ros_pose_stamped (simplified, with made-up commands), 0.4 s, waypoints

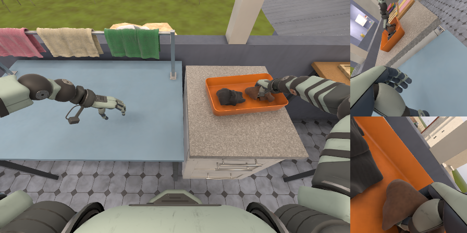R 644 -427 890, 6 1 -100, 100 8 6, 8, tips 12 23 105, 18 46 105, 2 43 106, -11 39 102. L 459 253 962, 0 0 -100, -35 94 0, 56, tips 12 -5 104, 18 -74 105, 3 -73 105, -11 -74 102. Base. Head 0 57. Camera 125 0 1477, 54 0 -84, 0 -100 0
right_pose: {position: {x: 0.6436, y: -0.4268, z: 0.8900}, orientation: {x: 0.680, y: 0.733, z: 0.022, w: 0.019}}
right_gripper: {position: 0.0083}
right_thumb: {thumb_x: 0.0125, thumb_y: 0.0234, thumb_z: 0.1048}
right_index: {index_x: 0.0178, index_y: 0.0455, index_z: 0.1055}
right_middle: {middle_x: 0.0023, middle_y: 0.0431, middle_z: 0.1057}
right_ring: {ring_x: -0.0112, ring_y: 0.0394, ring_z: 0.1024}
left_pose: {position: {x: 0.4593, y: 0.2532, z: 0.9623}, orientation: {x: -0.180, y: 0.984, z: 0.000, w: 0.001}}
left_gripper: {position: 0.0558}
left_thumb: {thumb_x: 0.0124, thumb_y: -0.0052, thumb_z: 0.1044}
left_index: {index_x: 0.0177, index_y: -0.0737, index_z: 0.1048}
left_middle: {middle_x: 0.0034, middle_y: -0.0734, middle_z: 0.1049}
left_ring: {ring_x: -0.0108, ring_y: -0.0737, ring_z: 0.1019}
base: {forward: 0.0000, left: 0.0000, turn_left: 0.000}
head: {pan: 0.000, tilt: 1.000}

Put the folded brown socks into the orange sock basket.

right_pose: {position: {x: 0.6433, y: -0.4271, z: 0.8897}, orientation: {x: 0.680, y: 0.733, z: 0.023, w: 0.020}}
right_gripper: {position: 0.0725}
right_thumb: {thumb_x: 0.0124, thumb_y: -0.0106, thumb_z: 0.1018}
right_index: {index_x: 0.0177, index_y: 0.0917, index_z: 0.1016}
right_middle: {middle_x: 0.0025, middle_y: 0.0925, middle_z: 0.1029}
right_ring: {ring_x: -0.0133, ring_y: 0.0902, ring_z: 0.1007}
left_pose: {position: {x: 0.4593, y: 0.2532, z: 0.9624}, orientation: {x: -0.180, y: 0.984, z: 0.000, w: 0.001}}
left_gripper: {position: 0.0559}
left_thumb: {thumb_x: 0.0124, thumb_y: -0.0054, thumb_z: 0.1044}
left_index: {index_x: 0.0177, index_y: -0.0739, index_z: 0.1048}
left_middle: {middle_x: 0.0034, middle_y: -0.0736, middle_z: 0.1050}
left_ring: {ring_x: -0.0107, ring_y: -0.0739, ring_z: 0.1019}
base: {forward: 0.0001, left: -0.0001, turn_left: 0.000}
